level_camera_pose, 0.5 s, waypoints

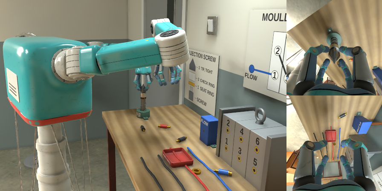R 100 251 1098, 15 96 -25, 84 -25 -47, 50, tips 0 -32 123, 32 0 123, 0 32 123, -32 0 123. L 1 361 1447, 0 100 -1, 83 0 56, 38, tips 0 26 123, 25 0 123, 0 -26 123, -26 0 123. Base. Camera 520, 0 27 96, 100 0 0
R525563525515596475584475453050t500500500i500500500m500500500r500500500 L500590612500600499583500556038t500500500i500500500m500500500r500500500 B500500500

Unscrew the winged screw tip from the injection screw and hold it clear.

L500590612500600499586499450038i500500499m500500499
